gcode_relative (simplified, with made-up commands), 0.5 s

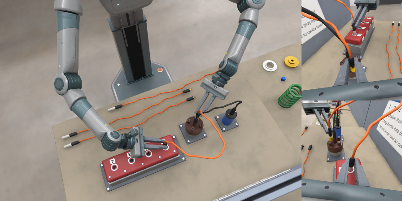R 765 -94 185, 21 80 -57, 97 -26 0, 17. L 680 132 174, 41 -71 -57, -86 -50 0, 17. Base. Camera 1050 -188 1260, -43 10 -90, 35 93 -7

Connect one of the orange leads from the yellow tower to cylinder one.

T1 G91 G1 X0.1 Y0.8 Z-34.2 A-1.6 B0.7 C0.1 S0.2
T2 G91 G1 X-0.4 Y-1.3 Z-22.1 A1.1 B0.6 C0.1 S0.2
